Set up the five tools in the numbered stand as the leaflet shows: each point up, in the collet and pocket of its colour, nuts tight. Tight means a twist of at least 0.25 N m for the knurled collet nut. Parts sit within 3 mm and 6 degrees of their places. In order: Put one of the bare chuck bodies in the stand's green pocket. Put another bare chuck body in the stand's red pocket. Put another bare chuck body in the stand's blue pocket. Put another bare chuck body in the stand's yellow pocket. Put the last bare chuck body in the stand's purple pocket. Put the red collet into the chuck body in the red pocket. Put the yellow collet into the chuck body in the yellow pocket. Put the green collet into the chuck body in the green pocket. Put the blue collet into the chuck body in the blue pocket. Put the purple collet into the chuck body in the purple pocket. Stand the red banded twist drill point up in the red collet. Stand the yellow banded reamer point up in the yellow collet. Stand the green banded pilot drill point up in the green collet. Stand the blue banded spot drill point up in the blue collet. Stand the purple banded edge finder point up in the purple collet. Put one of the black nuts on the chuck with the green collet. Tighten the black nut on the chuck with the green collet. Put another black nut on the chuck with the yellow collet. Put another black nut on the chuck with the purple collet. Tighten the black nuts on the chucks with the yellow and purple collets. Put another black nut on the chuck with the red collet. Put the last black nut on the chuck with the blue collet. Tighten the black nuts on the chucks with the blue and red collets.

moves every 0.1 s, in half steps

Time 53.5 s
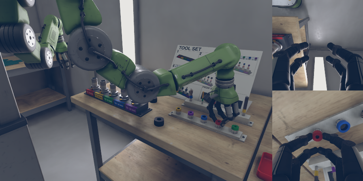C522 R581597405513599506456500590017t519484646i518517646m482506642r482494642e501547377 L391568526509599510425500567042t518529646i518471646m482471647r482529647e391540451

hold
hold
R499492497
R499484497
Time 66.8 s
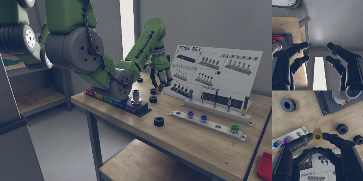C522 R525576449513599506455500589017t519484646i518517646m482505643r482493643e481549386 L391568526509599510425500567042t518529646i518471646m482471647r482529647e391541451

R407480557
R408482555
R408480555
R407480557
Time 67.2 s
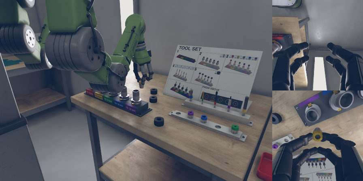C522 R506572461513599506455501589017t519484646i518517646m482505643r482493643e476546391 L391568526509599510425500567042t518529646i518471646m482471647r482529647e391541451

R407480557501498503500
R408480555
R408480555
R408480555
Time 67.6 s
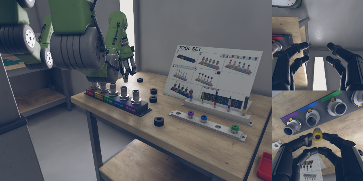C522 R486568474513599506454501589017t519484646i518517646m482505643r482493643e471541400 L391568526509599510425500567042t518529646i518471646m482471647r482529647e391541451

R408480555502498501500
R408482555
R409484556
R410494554501498503500
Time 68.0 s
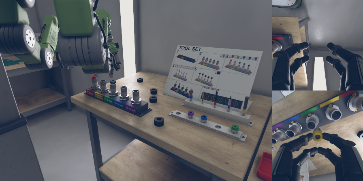C522 R466565486513599506453501589017t519484646i518517646m482505643r482493643e464536411 L391568526509599510425500567042t518529646i518471646m482471647r482529647e391541451

R415506551
R439524536
R467532519502498501500
R488524505
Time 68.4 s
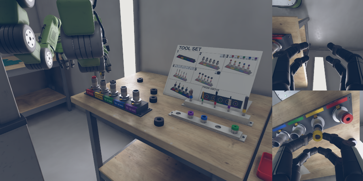C522 R455571493513599506452501588017t519484646i518517646m482505643r482493643e458536418 L391568526509599510425500567042t518529646i518471646m482471647r482529647e391541451

Re503470490
hold
hold
R501498498
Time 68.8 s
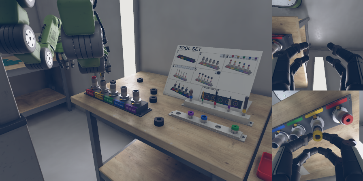C522 R455571493512599506452500588017t519484646i518517646m482505643r482493643e458537418 L391568526509599510425500567042t518529646i518471646m482471647r482529647e391541451

hold
R503498499
hold
hold
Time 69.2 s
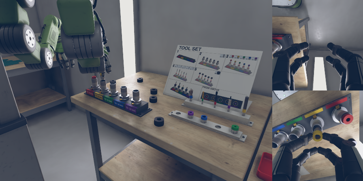C522 R455571493512599506452500588017t519484646i518517646m482505643r482493643e458537418 L391568526509599510425500567042t518529646i518471646m482471647r482529647e391541451

hold
R501502496
R501510496
R501520496
R499528496
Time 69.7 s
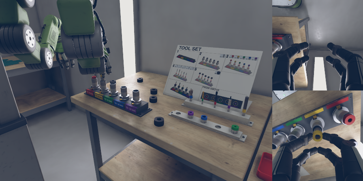C522 R455574493512599506452500588017t519484646i518517646m482505643r482493643e459539418 L391568526509599510425500567042t518529646i518471646m482471647r482529647e391541451

R499528496
R499524496
R501512498
R501502498
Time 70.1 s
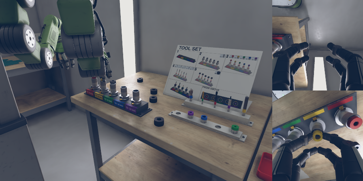C522 R455579493512599506452500588017t519484646i518517646m482505643r482493643e459541416 L391568526509599510425500567042t518529646i518471646m482471647r482529647e391541451

hold
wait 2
Rt500510496i500485494m500494497r500506497
R501496496t500503499i500495498m500498499r500502499
Rt500499500i500501500m500501500r500499500
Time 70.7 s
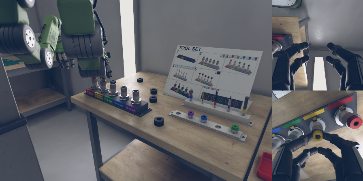C522 R455579493512599507452500588019t519483647i518518646m482506643r482493643e459541416 L391568526509599510425500567042t518529646i518471646m482471647r482529647e391541451

Rt500499500i500501500m500501500r500499500
Rt500498500i500501500m500502500r500498500
Rt500498500i500502500m500502500r500498500
Rt500495500i500506500m500508501r500492501
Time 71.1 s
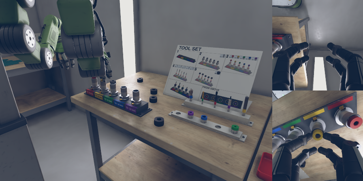C522 R455579493512599507452500588024t519481647i518520646m482508643r482491643e459541416 L391568526509599510425500567042t518529646i518471646m482471647r482529647e391541451

Rt500495500i500506500m500513502r500489502
Ri500504500m500513503r500489503
R499498496i500501500m500509502r500492502
Rm500505502r500495502
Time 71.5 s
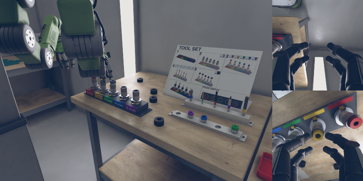C522 R455578493512599506452500588033t519476647i518525647m482521646r482479646e459541416 L391568526509599510425500567042t518529646i518471646m482471647r482529647e391541451

Rm500503501r500497501
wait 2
R501492498m500501500r500499500
R504482495m500499500r500501500
R517464484500494500500t500501500i500498500m500499500r500501500
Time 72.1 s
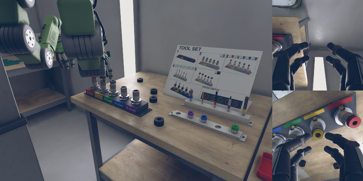C522 R455577493512599507452500588033t519476647i518525647m482523647r482477646e459540416 L391568526509599510425500567042t518529646i518471646m482471647r482529647e391541451

R539456470500490500500r500501500
R565466453500486500500
R584484438500486500500r500499500
R592498432498486499500
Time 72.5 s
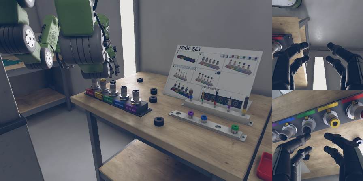C522 R467570484511599508444499583030t519477647i518523646m482522647r482478646e464541409 L391568526509599510425500567042t518529646i518471646m482471647r482529647e391541451

R595506431498486499500m500501500
R594508433498486499500
R592510432499486497500
R592510432499486497500
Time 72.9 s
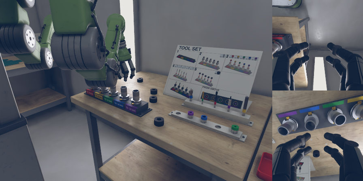C522 R487572470510599509436499577030t519477647i518523646m482523647r482477646e471544396 L391568526509599510425500567042t518529646i518471646m482471647r482529647e391541451

R595510431498486499500
R595508431498486499500
R595508431499488497500
R592508432501488498500
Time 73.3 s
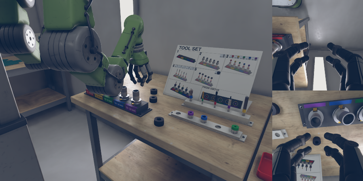C522 R506574457509599510429499570030t519477647i518523646m482523647r482477646e475547386 L391568526509599510425500567042t518529646i518471646m482471647r482529647e391541451

R592510432500486500500
R592510432498486499500
R592508432499488497500
R592508432499488497500
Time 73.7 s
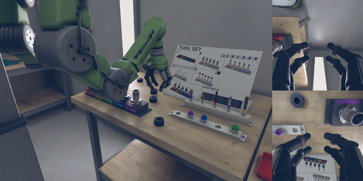C522 R526576443508599511422499563030t519477647i518523646m482523647r482477646e479547381 L391568526509599510425500567042t518529646i518471646m482471647r482529647e391541451

R592508432499486497500
R592506434499486497500
R592506434499486497500
R592508434501488498500
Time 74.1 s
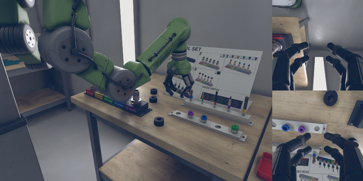C522 R545577429507599512416499554030t519477647i518523646m482523647r482477646e485546379 L391568526509599510425500567042t518529646i518471646m482471647r482529647e391541451

R592508432501488498500
R592506432499488497500
R592506434499486497500
R592506434499486497500
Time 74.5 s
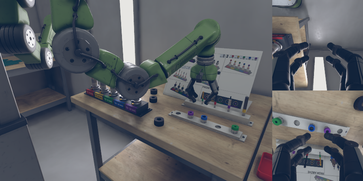C522 R565579415506599513411499546030t519477647i518523646m482523647r482477646e495544378 L391568526509599510425500567042t518529646i518471646m482471647r482529647e391541451

R590508434499486497500
R590510434501488498500
R586516439501488498500
R565524453499488497500
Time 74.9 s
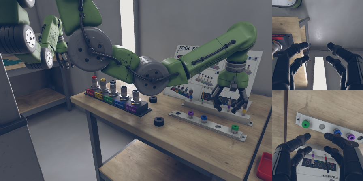C522 R584582401504599513407499537030t519477647i518523646m482523647r482477646e509540375 L391568526509599510425500567042t518529646i518471646m482471647r482529647e391541451

R540530471499490497500
R516522488
R503506497
hold
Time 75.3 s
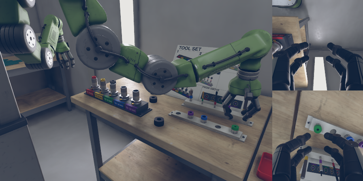C522 R590587397504599513405500532030t519477647i518523646m482523647r482477646e513539374 L391568526509599510425500567042t518529646i518471646m482471647r482529647e391541451

hold
hold
hold
R497500501
hold
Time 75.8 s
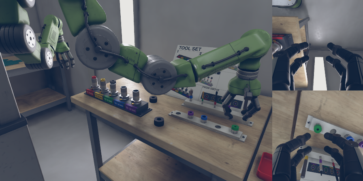C522 R590587398505599513405500533030t519477647i518523646m482523647r482477646e512539375 L391568526509599510425500567042t518529646i518471646m482471647r482529647e391541451

hold
hold
R498520499
R498540499
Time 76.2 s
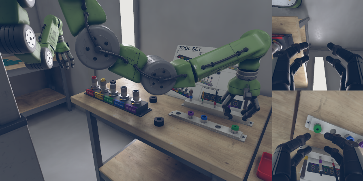C522 R589588398505599513406500533030t519477647i518523646m482523647r482477646e512540375 L391568526509599510425500567042t518529646i518471646m482471647r482529647e391541451

R498548499
R500542500t500503500i500498500m500497500r500502500
R498528499t500508500i500492500m500491500r500508500
R498510499t500503500i500498500m500497500r500503500
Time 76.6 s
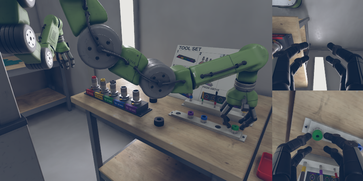C522 R590597398504599513405500533024t519480647i518520647m482521647r482479647e512542374 L391568526509599510425500567042t518529646i518471646m482471647r482529647e391541451

Rt500505499i500492498m500492498r500508498
Rt500509496i500487495m500487495r500513495
Rt500514494i500480492m500481492r500519492
Rm500486494r500514494
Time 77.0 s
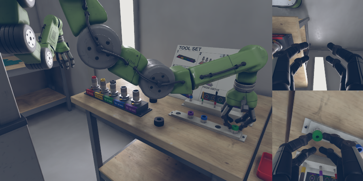C522 R589597398505599513405500533018t519483646i518517646m482507642r482492642e511542374 L391568526509599510425500567042t518529646i518471646m482471647r482529647e391541451

Rt500514495i500480492m500491496r500509497
hold
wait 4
R498492499
R498484499
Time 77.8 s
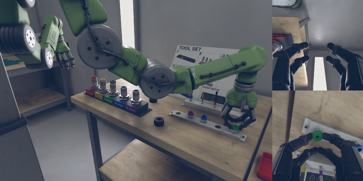C522 R589597398505599513406500533017t519484646i518517646m482506642r482494642e511542374 L391568526509599510425500567042t518529646i518471646m482471647r482529647e391541451

R498478499
R494472500
R479454512
R458442527
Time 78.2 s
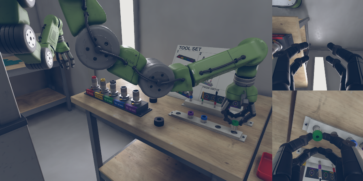C522 R588591399505599513406500533017t519484646i518517646m482506642r482494642e510541375 L391568526509599510425500567042t518529646i518471646m482471647r482529647e391541451

R436446543
R418460554
R410474560
R408480561499502502500
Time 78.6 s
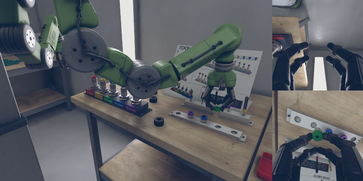C522 R573582409506599513406501533017t519484646i518517646m482506642r482494642e500543377 L391568526509599510425500567042t518529646i518471646m482471647r482529647e391541451

R407482563
R407482563
R408482561501500503500
R408482561
